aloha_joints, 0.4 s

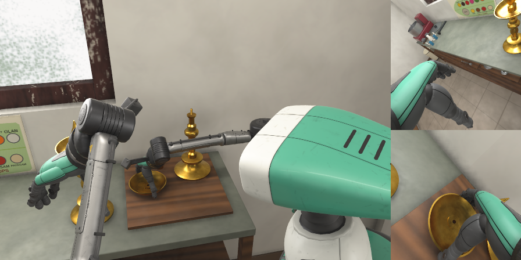R joints 93 55 -79 95 46 -85 82, 636 -318 808, 0 0 -100, 75 -66 0, 96, tips 16 -19 119, 21 118 117, 4 112 122, -13 112 119, -28 107 101. L joints 117 36 -52 100 72 -114 53, 520 133 1137, 0 0 -100, -100 0 0, 96, tips 15 12 123, 21 -106 124, 4 -106 125, -13 -107 122, -28 -104 102. Torso joints 137. Base. Camera 143 514 1568, 31 -81 -50, -94 -35 -1
[2.048, 0.627, -0.910, 1.742, 1.257, -1.995, 0.925, 1.00, 0.015, 0.012, 0.123, 0.021, -0.106, 0.124, 0.004, -0.106, 0.125, -0.013, -0.107, 0.122, -0.028, -0.104, 0.102, 1.618, 0.962, -1.383, 1.657, 0.805, -1.480, 1.425, 1.00, 0.016, -0.019, 0.119, 0.021, 0.118, 0.117, 0.004, 0.112, 0.122, -0.013, 0.112, 0.119, -0.028, 0.107, 0.101, 0.137, 0.000, 0.000, 0.000]

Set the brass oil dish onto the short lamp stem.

[2.048, 0.627, -0.911, 1.741, 1.256, -1.995, 0.925, 1.00, 0.015, 0.012, 0.123, 0.021, -0.106, 0.124, 0.004, -0.106, 0.125, -0.013, -0.107, 0.122, -0.028, -0.104, 0.102, 1.623, 0.960, -1.380, 1.656, 0.806, -1.486, 1.422, 1.00, 0.013, -0.001, 0.124, 0.021, 0.105, 0.122, 0.004, 0.103, 0.124, -0.012, 0.105, 0.122, -0.028, 0.107, 0.100, 0.137, 0.000, 0.000, 0.000]
